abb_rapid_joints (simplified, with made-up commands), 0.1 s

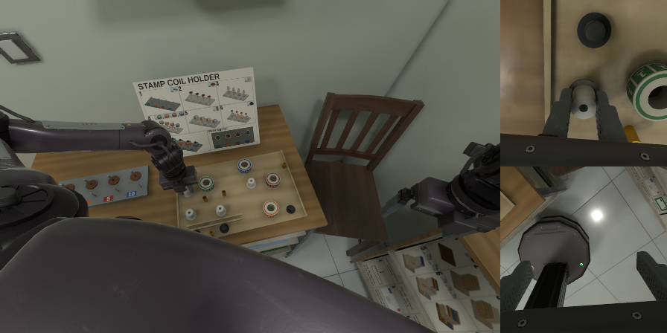R joints -35 129 36 131 -65 19 159, 372 -241 293, 0 0 -100, 0 -100 0, 110. L joints 55 76 -94 106 -54 -18 -30, 337 364 30, 0 0 -100, 58 -82 0, 24. Torso joints 848. Base. Head 22 58. Camera 119 27 725, 49 20 -85, 38 -93 0
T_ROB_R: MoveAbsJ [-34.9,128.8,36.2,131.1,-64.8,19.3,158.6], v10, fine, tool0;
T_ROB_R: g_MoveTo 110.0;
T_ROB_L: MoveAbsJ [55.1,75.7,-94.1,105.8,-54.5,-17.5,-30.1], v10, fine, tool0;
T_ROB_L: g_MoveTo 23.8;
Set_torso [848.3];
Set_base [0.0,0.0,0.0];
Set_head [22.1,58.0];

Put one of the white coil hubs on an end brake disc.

T_ROB_R: MoveAbsJ [-34.8,128.7,36.1,131.2,-64.9,19.3,158.6], v10, fine, tool0;
T_ROB_L: MoveAbsJ [57.0,78.3,-92.3,109.5,-58.4,-16.9,-28.4], v150, fine, tool0;
T_ROB_L: g_MoveTo 0.0;
